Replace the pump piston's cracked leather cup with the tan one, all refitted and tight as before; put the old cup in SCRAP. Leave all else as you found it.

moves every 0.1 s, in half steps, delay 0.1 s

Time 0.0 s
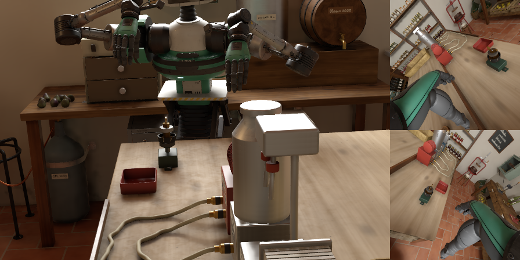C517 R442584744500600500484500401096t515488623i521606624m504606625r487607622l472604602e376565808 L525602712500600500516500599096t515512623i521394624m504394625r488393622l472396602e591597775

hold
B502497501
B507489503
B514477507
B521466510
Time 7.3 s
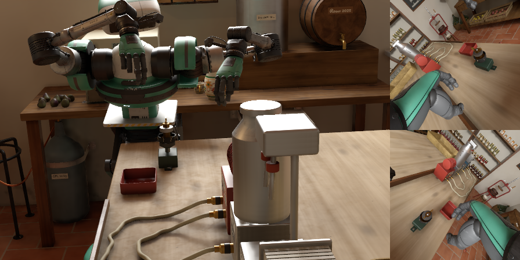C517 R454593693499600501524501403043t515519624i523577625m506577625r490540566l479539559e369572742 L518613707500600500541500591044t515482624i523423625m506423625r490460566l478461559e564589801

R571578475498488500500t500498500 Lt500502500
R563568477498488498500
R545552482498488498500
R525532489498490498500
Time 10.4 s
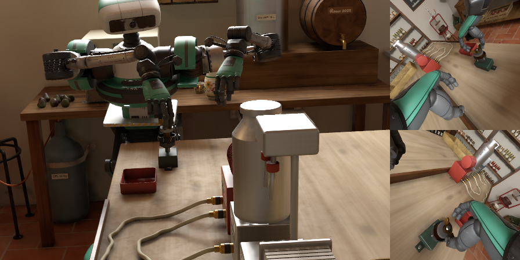C517 R468625683500600500536500407050t516513624i524578625m506578625r490540566l479539559e380586737 L518613707500600500541500591049t515485625i523422625m506422625r490460566l478461560e564588801

R516502455
R537500463t499504500
R550498487
R551498510t502505501
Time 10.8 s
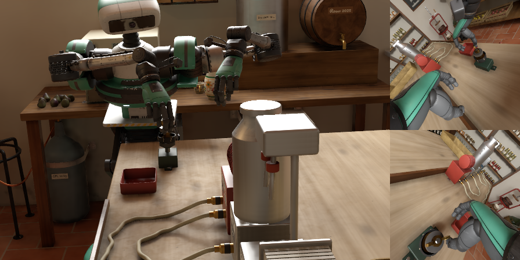C517 R470625674500600501536501407050t511513624i524578625m506578625r490540566l479539559e387587737 L518613707501600500541500591049t515485625i523422625m506422625r490460566l478461560e564588801

R540498532t503504501e521492505
R524498548t505503501e498488502
R500498553t505501500e472490498
R477500548t505498500
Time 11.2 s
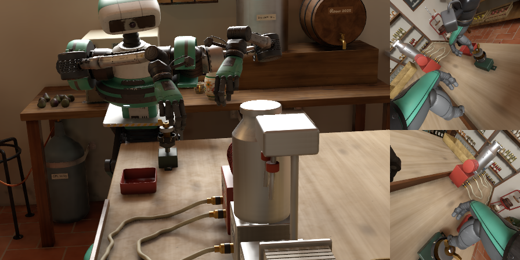C517 R479624679500600500537500407044t511519625i524578625m506578625r490540566l479539559e392586738 L518613707500600500541500591049t515485625i524421625m506422625r490460566l478461560e564588801

R456500529t503496500
R447498508t502494500
R451498483t500495500
R463498463t498495500
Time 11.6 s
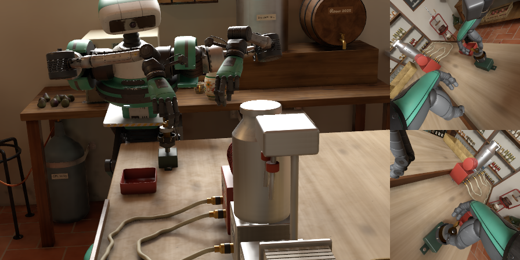C517 R472624685500600500536500407045t519518624i524578625m506578625r490540566l479539559e382586737 L518613707500600500541500591049t515485625i524421625m506422625r490460566l478461560e564588801

R484500451t496497500
R508500448t495500500
R532500460t495502500
R548500478t497504500e560494505
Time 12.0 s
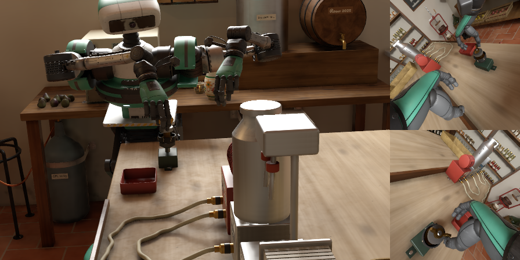C517 R468624676500600500536501407053t517511625i524578625m506578625r490540566l479539559e383587737 L518613707501600500541500591049t515485625i524421625m506422625r490460566l478461560e564588801

R552498504t499505500
R548498525t501506500
R529500544t503505500
R508498553t505503500
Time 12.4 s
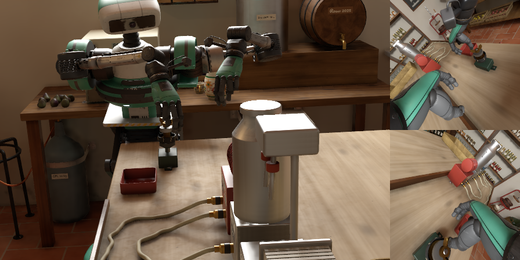C517 R477624675500600500536500407049t510515624i524578625m506578625r490540566l479539559e393586738 L518613707501600500541500591049t515485625i523421625m506422625r490460566l478461560e564588801

R483498549t505500500
R461498538t504497500
R449498515t502496500
R447500490t500495500e453496500
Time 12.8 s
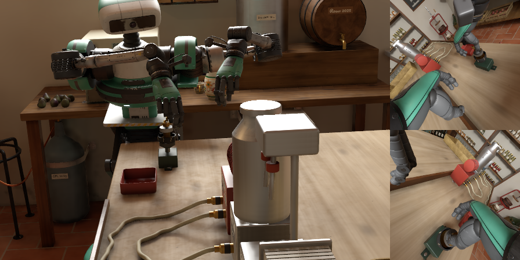C517 R475624685500600500537500407043t517520624i524578625m506578625r490540566l479539559e386586737 L518613707500600500541500591049t515485625i523421625m506422625r490460566l478461560e564588801

R460500466t498495500
R476498452
R503498449t496499500
R524500456
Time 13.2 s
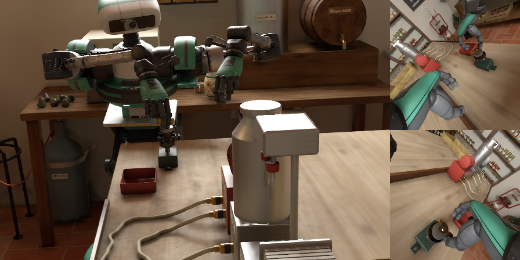C517 R467624680500600500536500407051t518512624i524578625m506578625r490540566l479539559e380586737 L518613707500600500541500591049t515485625i523421625m506422625r490460566l478461560e564588801

R543500473t497503500
R553500494t498505500
R549500519
R536498539t503505500
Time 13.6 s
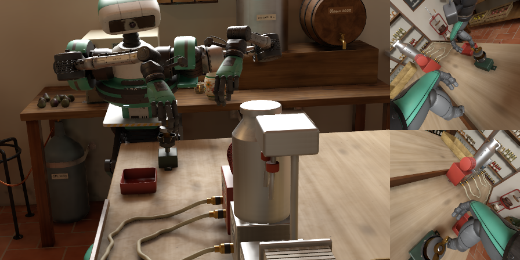C517 R474624674500600501536501407051t512512624i524578625m506578625r490540566l479539559e391587738 L518613707501600500541500591049t515485625i524421625m506422625r490460566l478461560e564588801

R513498550t505504500e484488500
R492498554t505501501
R466500542t504498501
R452498524t503496501
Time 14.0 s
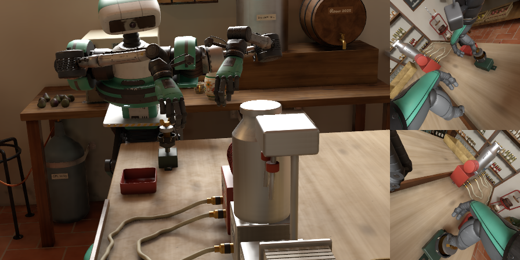C517 R478624683500600500537500407043t514520624i524578625m506578625r490540566l479539559e390585738 L518613707500600500541500591049t515485625i524421625m506422625r490460566l478461560e564589801

R448498496t501495500
R454498475t499495500
R473500457t497496500
R494500447t496498500
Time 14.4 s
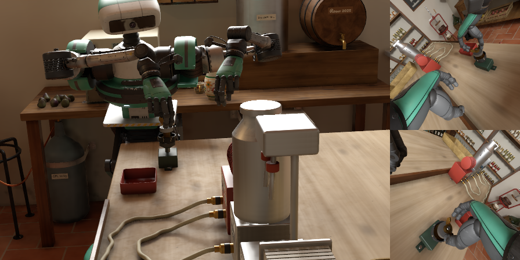C517 R468624683500600500536500407048t519515625i524578625m506578625r490540566l479539559e380586737 L518613707500600500541500591049t515485625i523421625m506422625r490460566l478461560e564589801

R519500453t495501499
R539500466
R550500489t498504499
R551498511t500505500e543492508
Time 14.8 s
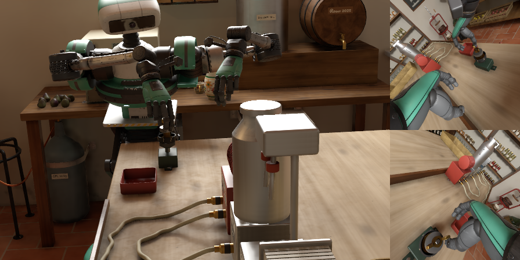C517 R471624674500600501536501407052t513511624i524578625m506578625r490540566l479539559e388587737 L518613707501600500541500591049t515485625i523421625m506422625r490460566l478461560e564589801

R540498534t502505500e521488505
R522498548t504504501
R498500555t505502501
R475498548t505499501
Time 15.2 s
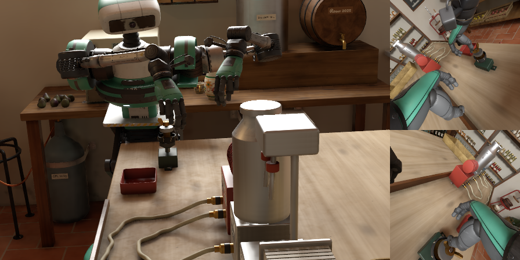C517 R479623679500600500537500407045t511518624i524578625m506578625r490540566l479539559e392585738 L518613707500600500541500591049t515485625i523421625m506422625r490460566l478461560e564588801

R455498527t503496500
R448498505t501495500
R456500484
R471500473t499498500
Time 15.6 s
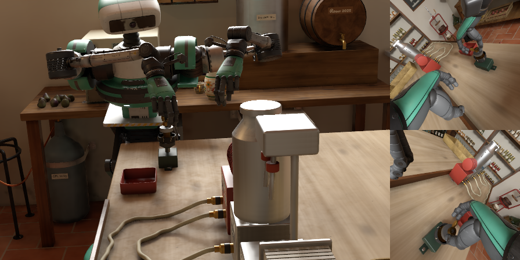C517 R471623685500600500536500407046t517517624i524578625m506578625r490540566l479539559e382585737 L518613707500600500541500591049t515485625i523421625m506422625r490460566l478461560e564588801

R486500472e500496500
R497498479
R500498500t499500500
R499500520t499503500i500497500m500497500
